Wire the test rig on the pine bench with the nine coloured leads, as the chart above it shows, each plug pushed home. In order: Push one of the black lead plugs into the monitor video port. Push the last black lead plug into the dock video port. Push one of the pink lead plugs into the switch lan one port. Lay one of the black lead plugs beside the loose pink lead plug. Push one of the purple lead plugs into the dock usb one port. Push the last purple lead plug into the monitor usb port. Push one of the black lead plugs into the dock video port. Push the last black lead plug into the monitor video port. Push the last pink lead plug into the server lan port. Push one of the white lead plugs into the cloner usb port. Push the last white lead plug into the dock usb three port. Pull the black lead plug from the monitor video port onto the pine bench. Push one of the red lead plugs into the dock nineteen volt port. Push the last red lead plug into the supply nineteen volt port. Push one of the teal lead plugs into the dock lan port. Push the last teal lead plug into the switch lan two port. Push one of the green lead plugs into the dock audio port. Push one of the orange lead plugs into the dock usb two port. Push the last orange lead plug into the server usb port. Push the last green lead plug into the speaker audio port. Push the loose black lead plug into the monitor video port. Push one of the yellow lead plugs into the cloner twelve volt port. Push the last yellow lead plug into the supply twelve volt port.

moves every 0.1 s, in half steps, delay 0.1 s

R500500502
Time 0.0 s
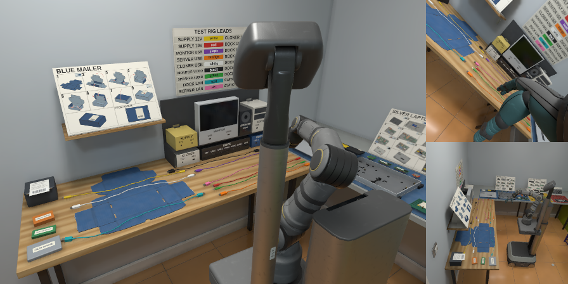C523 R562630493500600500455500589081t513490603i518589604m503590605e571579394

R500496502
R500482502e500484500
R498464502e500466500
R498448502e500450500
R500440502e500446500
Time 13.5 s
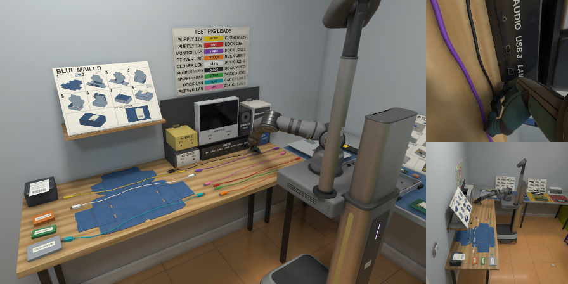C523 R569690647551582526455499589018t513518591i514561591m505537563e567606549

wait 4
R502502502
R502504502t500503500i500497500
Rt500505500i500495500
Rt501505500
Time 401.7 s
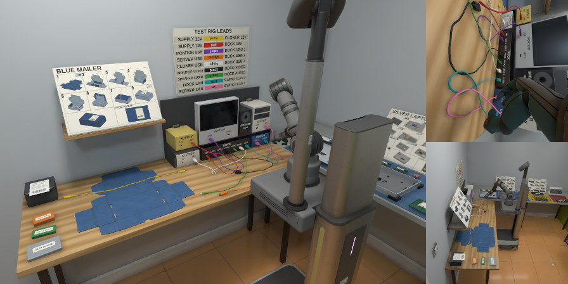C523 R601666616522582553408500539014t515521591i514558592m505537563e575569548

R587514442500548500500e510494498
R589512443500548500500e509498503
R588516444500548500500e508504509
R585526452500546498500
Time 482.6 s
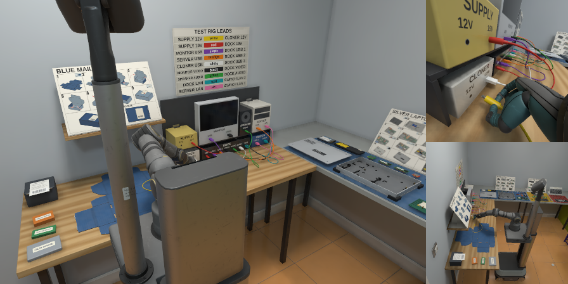C523 R463684588471582549586500551001t517529590i516547591m505538553e437604488

Rt501513494i503487491
Rt501508496i502491494m500500499
Rt501508497
hold
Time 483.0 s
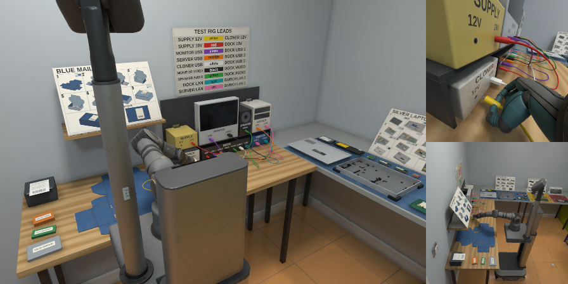C523 R462685590471582550586500551001t517528590i516547591m505538552e437605488

Rm500500501
hold
hold
R500500500498500498500
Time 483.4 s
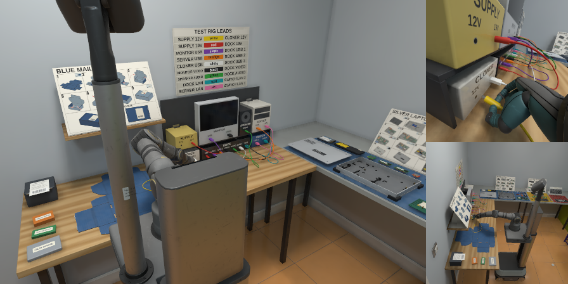C523 R462685590471582550586500551002t517528590i516547591m505538553e437605488

R500502500495498497500
R500506500493498495500
R500508500491498495500
R498506502
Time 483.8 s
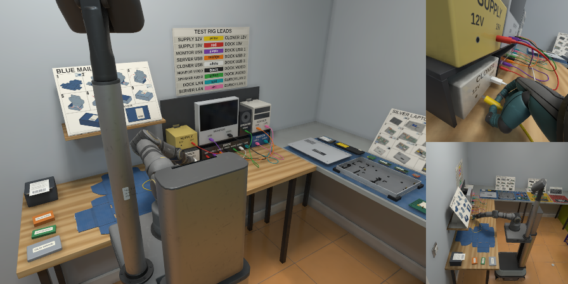C523 R462686590472584547586500551002t517528590i516547591m505538553e436607488

R495502505493498497500
R497500507
hold
R500500502
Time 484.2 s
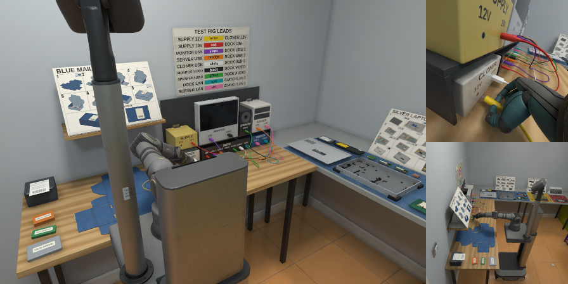C523 R461686590473586544585500552002t517528590i516547591m505538553e435610488

hold
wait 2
R498500502
R497500507
R495500509
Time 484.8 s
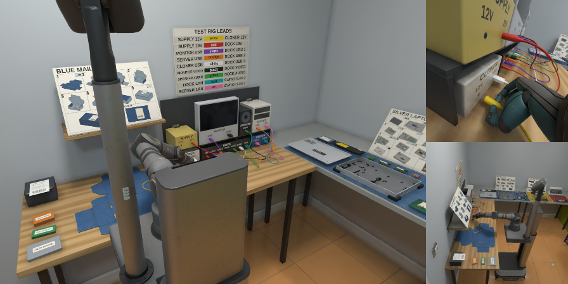C523 R461687591473586544585500552002t517528590i516547591m505538553e435610488

R494500511t500509496
R494500511
R494500511
Rt501510495i502490494
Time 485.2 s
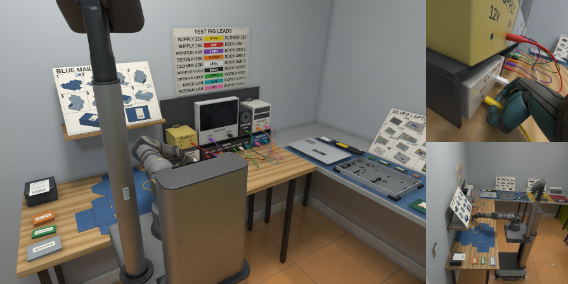C523 R460687593473586544585500552002t515528590i516547591m505538553e436613488

Rt501512494i502489493
Rt502514492i503487491
R496500503500498500500t503516492i503485490
Rt503518491i503483488
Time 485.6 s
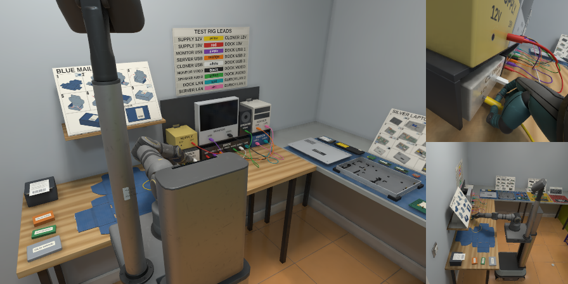C523 R460687593473586544585500552001t515529589i516547591m505538553e436613488

Rt503519489i504482487
hold
hold
R498498502500502502500
R496498503502504502500
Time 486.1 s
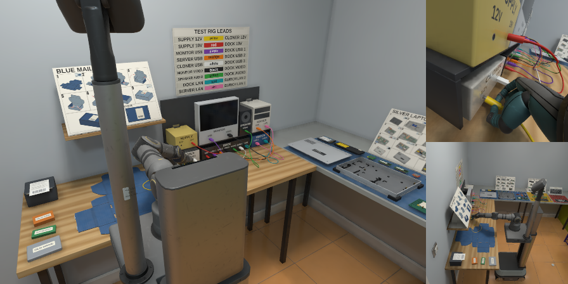C523 R460687593473586544585500553001t515529589i516547591m505538553e436613488

R495498505504508501500
R493496505504510501500
R491494508505512503500
R490494510507512503500
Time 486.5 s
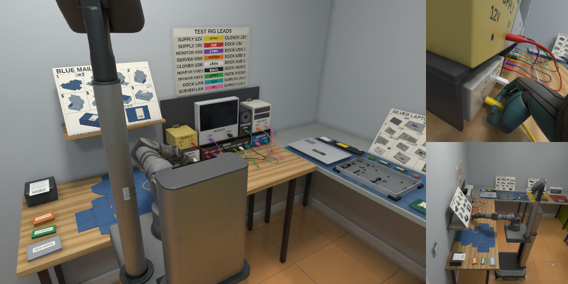C523 R460686593474585547587500548001t514529590i516547591m505538553e434615487

R490496512507510503500
R488496512507508503500
R488496514505508503500
R486496515504506501500
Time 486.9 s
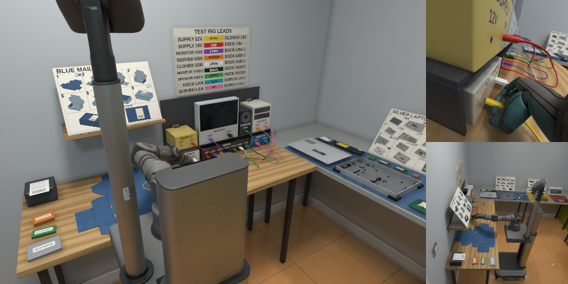C523 R459686594476583551590500543001t512529589i516547591m505538553e433619486

R486496515504506501500
R486496515
hold
Rt508519489
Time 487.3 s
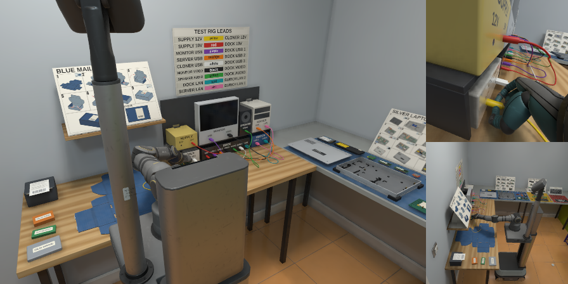C523 R459686595477582553592500539000t511529589i516547591m505538553e433621486

hold
hold
R493498505
R494498501t506515492i503486490
R496498499t502505498i501494497
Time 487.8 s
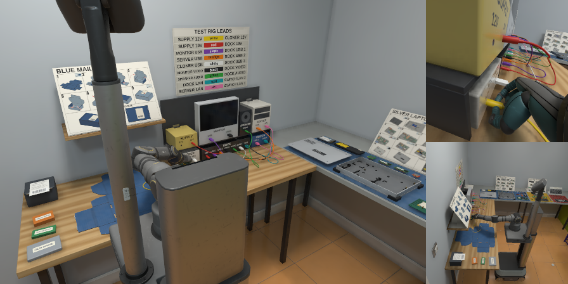C523 R459686595477582553592500539000t512529589i516547591m505538553e432621486

R498498498t499500500i500500501
Rt499499500i500501500
Rt500498500i500501500
Rt500497500i500501499
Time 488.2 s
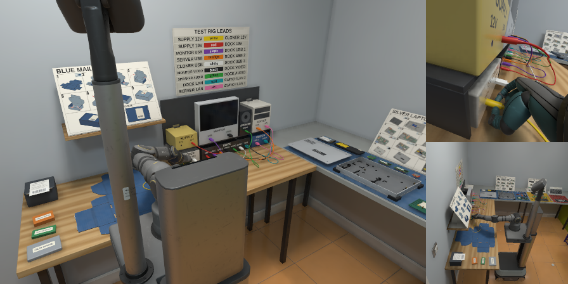C523 R458685595477581553592500540003t511528590i515549592m505538553e432620486

Rt500494501i499506499m500500501
Rt501495500i499507499m500499505
Rt502497501i499507500m500498506
Rt503499500i500502500m500499506
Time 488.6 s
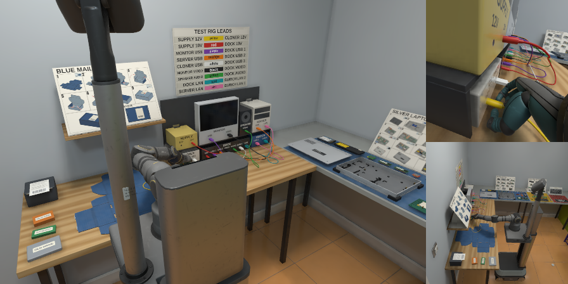C523 R458686595477581553592500540011t512523590i515555591m505537556e432620486

R502496500i500500501m500500505
R502484498t501500500m500500504
R505466493
R517450473m500500502
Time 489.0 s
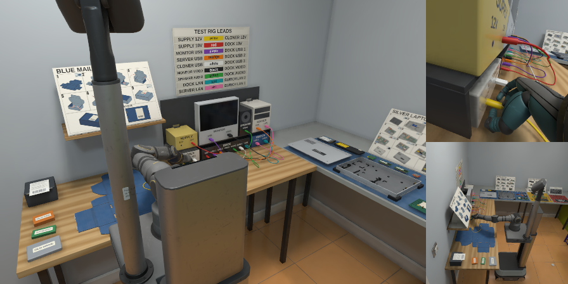C523 R458684595477581553592500540011t514522590i514556592m505536562e431618485

R533442447m500500501
R550448418500502500500
R561456398
R567464385
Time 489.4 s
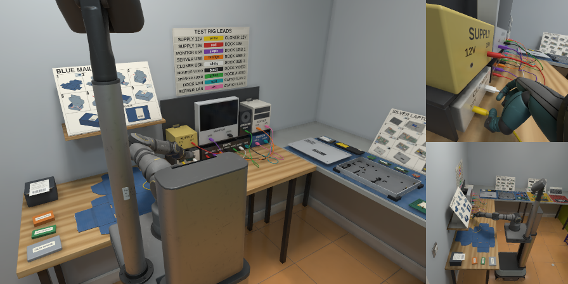C523 R464675585477581554592500539011t514523590i514556592m505536563e429598481

R567466385
R562468391
R556470403
R544476425
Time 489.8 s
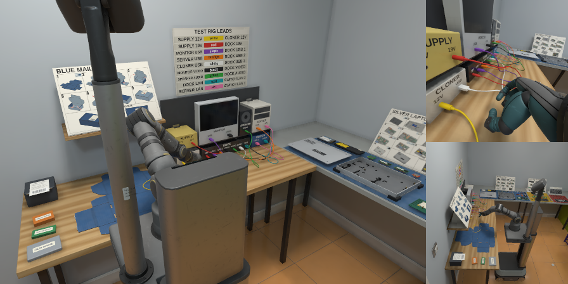C523 R476669565477581554592500539011t514523590i514556592m505536563e442575476

R530484450
R516492475
hold
hold
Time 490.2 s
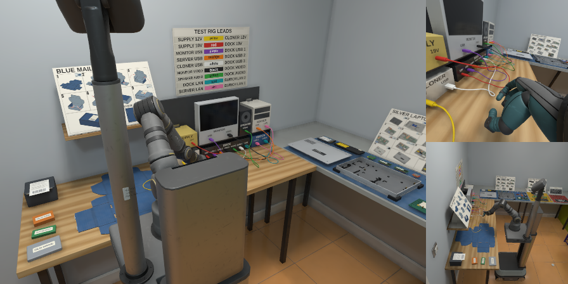C523 R480666556477581554592500539011t514523590i514556592m505536563e447570473

hold
hold
B500494500
B500483500
B500470500
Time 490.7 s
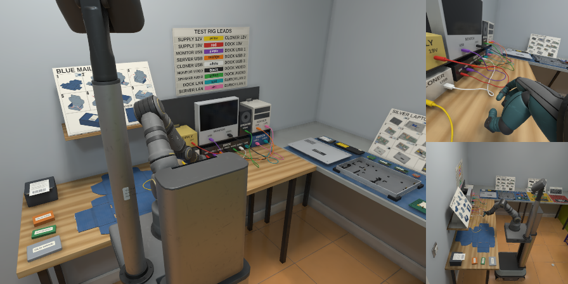C523 R481666557478581554592500539011t514523590i514556592m505536563e449570475

B500458500
B500448500
R502500502 B501439501
B501433501
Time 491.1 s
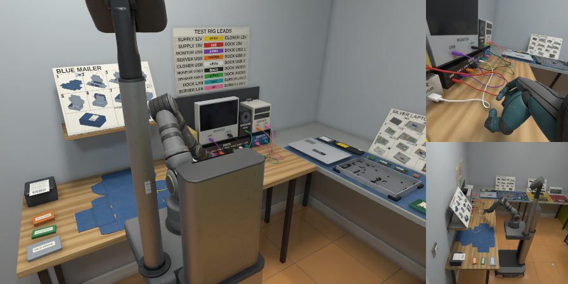C523 R497666566477581554592500539011t514523590i514556592m505536563e466570485

B501430501
B500430500
B500431500
B500435500
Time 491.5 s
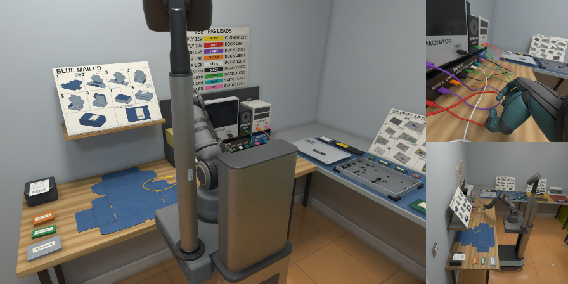C523 R520666580477581554592500539011t514523590i514556592m505536563e490570499

B500442501
B500451501
B500462500
R498498498 B501474500
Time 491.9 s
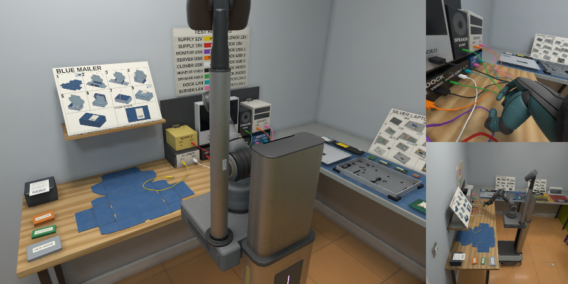C523 R539666592477581553592500539011t514523590i514556592m505536563e507570509

B500488500
hold
hold
hold
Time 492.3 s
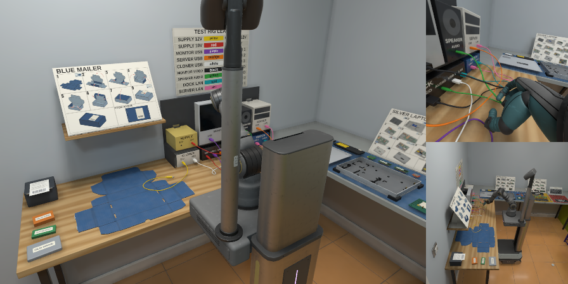C523 R543666594477581554592500539011t514523590i514556592m505536563e510570511

hold
hold
hold
R496504489497496496500
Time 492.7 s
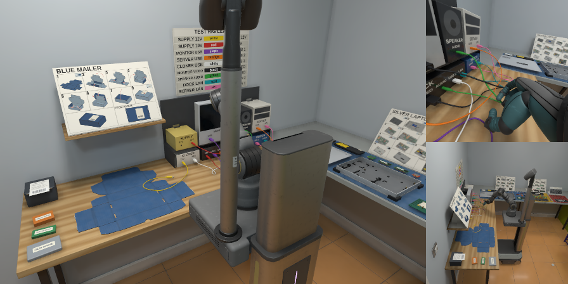C523 R543666594477581554592500539011t514523590i514556592m505536563e510570511

R490508477494490491500
R476512458489484484500
R462514446486480478500
R440514439483478475500
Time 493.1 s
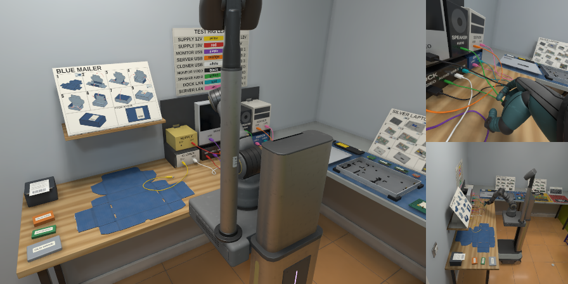C523 R540668588480586547588495546011t514523590i514556592m505536563e506569508

R425510442483474473500
R408504449481472471500
R399498457481472471500
R392496462480472469500
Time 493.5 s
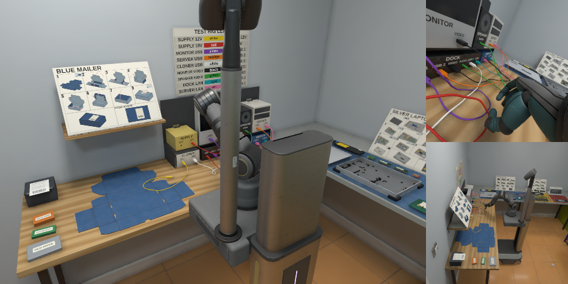C523 R525670578489593535578487561011t514523590i514556592m505536563e490572496

R387494467482470469500
R383492472482470469500
R384494474483470471500
R385496480481472471500
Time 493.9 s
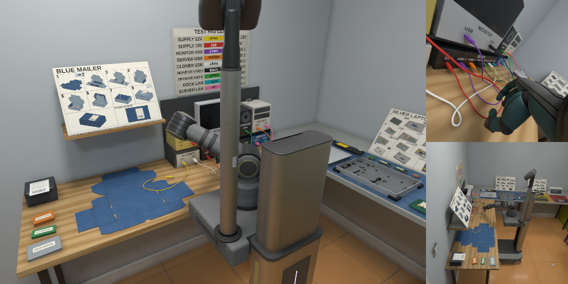C523 R506669572501597523563481576011t514523590i514556592m505536563e470591474

R385500484480470469500
R385502492480470469500
R386502496480470469500
R385504502481472471500
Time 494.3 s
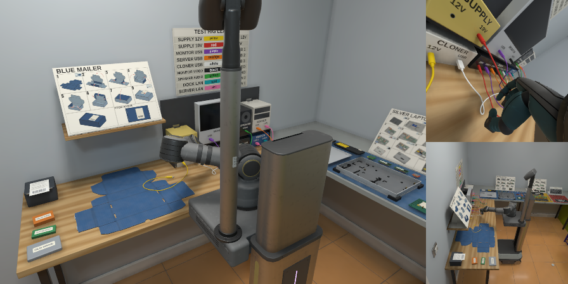C523 R485669569517598513544481588011t514523590i514556592m505536563e466603464

R383504505481472471500
R383506507481472471500
R384504509480470469500
R384506509481470471500
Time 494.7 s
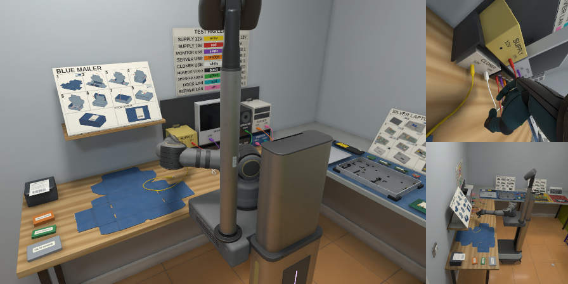C523 R465669569534594506525485596011t514523590i514556592m505536563e465609467

R385508506481470471500
R392524499481472473500
R405538491483472473500
R426552483484476477500
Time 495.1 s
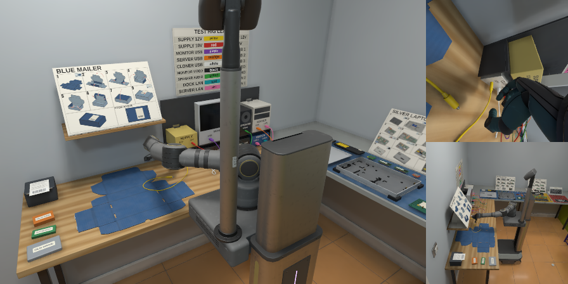C523 R446673569549587503506493600011t514523590i514556592m505536563e466615477

R448556481487480482500
R471552485490486490500
R486542492495492495500
R496524499498496498500
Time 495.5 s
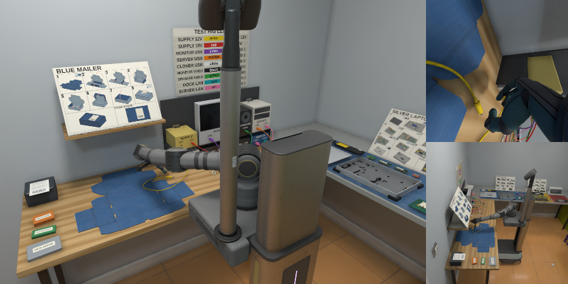C523 R439682566557582503496500600011t514523590i514556592m505536563e467621483

R500512500
hold
hold
hold
R507508503
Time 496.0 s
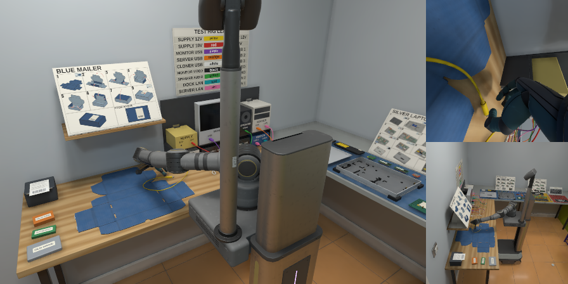C523 R439683566557582503495500600011t514523590i514556592m505536563e467622483

R513518502
R516526501
R514526501
R510526500
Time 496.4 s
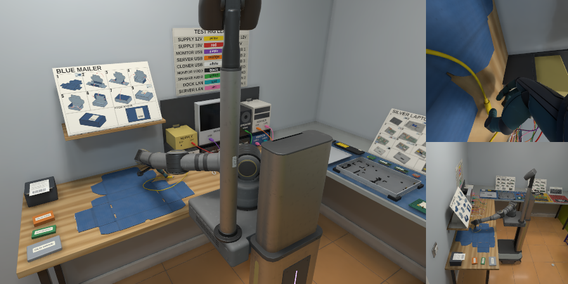C523 R441687566557582503495500600011t514523590i514556592m505536563e467623482

R506526501
R502520502
R502512502
R502506502
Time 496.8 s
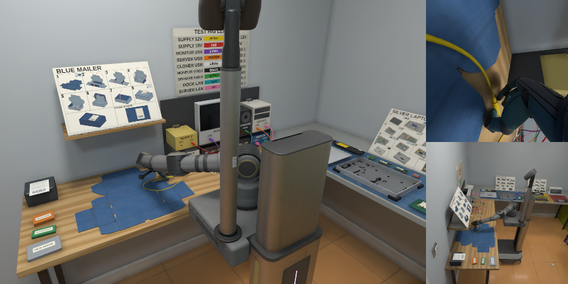C523 R442690567557582503495500600011t514523590i514556591m505536563e467625483

hold
Ri500501500
hold
hold
Rt501504501i500496501
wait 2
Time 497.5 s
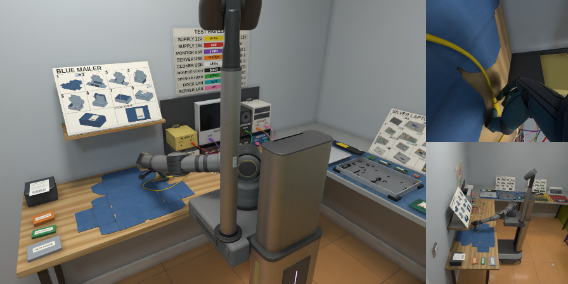C523 R442690567557582503495500600008t514525591i514555591m505536563e467625483

Rt501503500i501495500
Ri501495500
Ri501495500
Rt501502500i501495500
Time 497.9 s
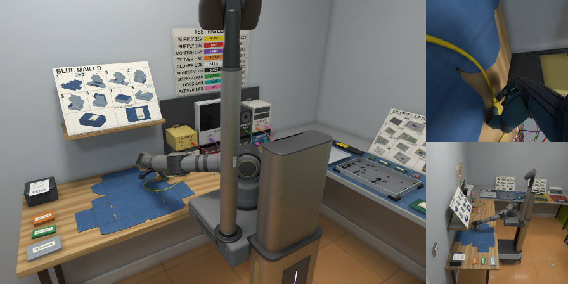C523 R442690567557582503495500600004t514527590i515551591m505536563e467625483

hold
Rt501501499i500497499m500500499
Rt502509495i502490495m500500498
Rt502517489i503484489m500500497
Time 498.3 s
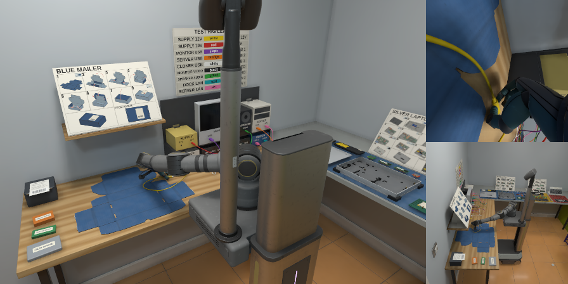C523 R442690567557582503495500600002t514528590i516549591m505536562e468625483

Rt503519488i504483488m500500497
R502498498500498500500t502520488i503481487m500500497
R504482497500496500500t503519489m500500497
R510464488500492500500e488474455
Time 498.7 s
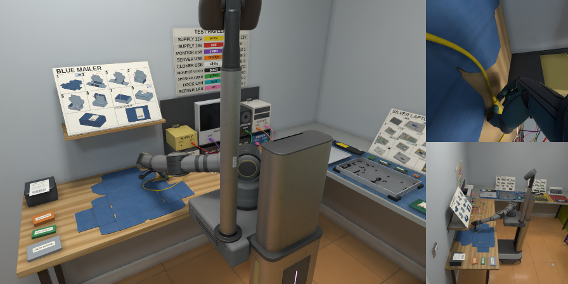C523 R442690566557582504494500600000t514530589i516548591m505536558e467625482

R521450472500486500500t502515492i503484490m500500497e486460421
R542448448500478500500t502511495i502488493
R562452426500470500500t502510495i502489494m500500497
R574454414500464498500t502512494i502487492
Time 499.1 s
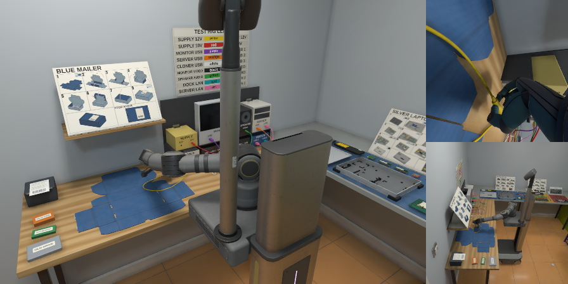C523 R448681559556582510482499598000t514530589i516548591m505536555e465615464

R579454417500460498500t502514492i503485490m500501498
R572454436500458498500t503516491i504484489
R558458463500456498500t503518489i504482487m500501499
R544466486500456498500t503519488i504481486
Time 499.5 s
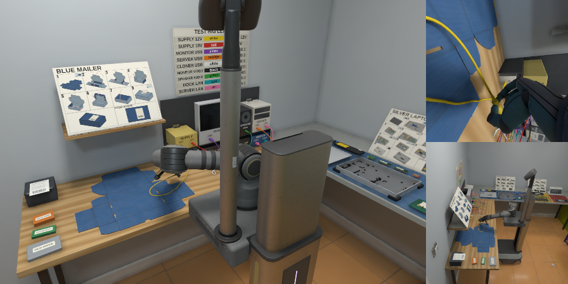C523 R460674547551582525458499591000t515530589i515548591m505537553e471598447

R529474501500456498500
R522480508500456498500
R517480515500456498500t503517490i504483487
R515482518498454500500t502513494i503486491m500501499
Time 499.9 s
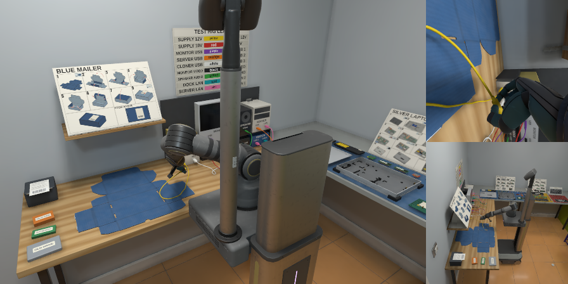C523 R464669548544582538435500576000t514530589i516548591m505538553e477582452

R512480522498454500500t502508496i502490494m500501498
R511480527498454500500t501507497i502491495m500500499
R510480531500456500500t501509496i502490494
R510480535500456500500
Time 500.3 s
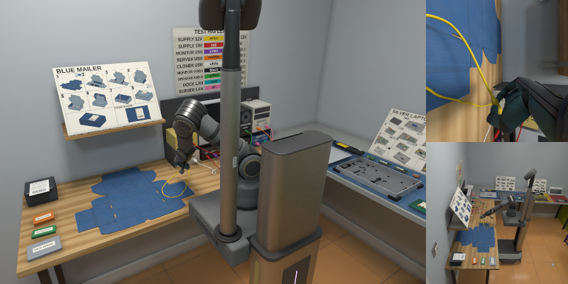C523 R465666553532582548416501555001t515529590i516548591m505538552e486568467

R509478537498456502500t502512494i502488492m500500501
R507476539498454502500t502514493i503486491
R507476541498454502500t502516491i503485489
R507476541500454500500t503517490i504483487
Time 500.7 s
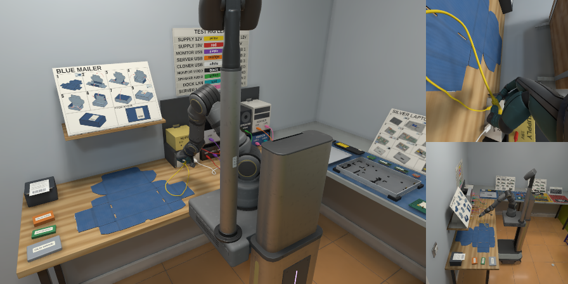C523 R466662559517582555404500530001t514529590i516548591m505538553e497560482

R507478541500454500500t503519489i504482486
R509478541500454500500
R509480541498454500500
R507482541498454500500
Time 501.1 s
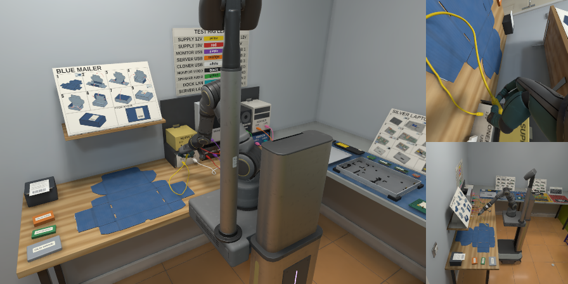C523 R467658567501581558400500502000t514530589i516548591m505538553e505559491

R505486542498454500500
R501490542498454500500
R499494549500454500500
R493500552500456500500
